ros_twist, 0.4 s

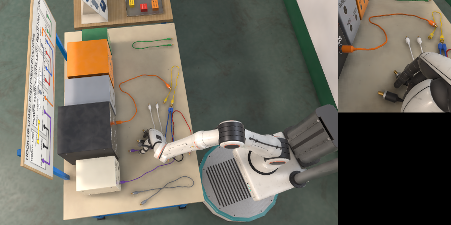R 639 -334 33, 49 -9 -87, -50 -84 -20, 55, tips 22 14 177, 21 119 179, 9 62 106, -14 57 94, -30 55 85. Base. Camera 693 146 1683, -15 -35 -93, -94 33 3

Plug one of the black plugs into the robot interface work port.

twist: {linear: {x: -0.017, y: -0.038, z: -0.009}, angular: {x: -0.10, y: 0.06, z: 0.01}}
gripper: {position: 0.048}
thumb: {thumb_x: 0.000, thumb_y: 0.014, thumb_z: -0.001}
index: {index_x: 0.000, index_y: -0.013, index_z: -0.001}
middle: {middle_x: 0.000, middle_y: 0.000, middle_z: 0.000}
ring: {ring_x: 0.000, ring_y: 0.000, ring_z: 0.000}
little: {little_x: 0.000, little_y: 0.000, little_z: 0.000}
cmd_vel: {linear: {x: 0.000, y: 0.000}, angular: {z: 0.000}}
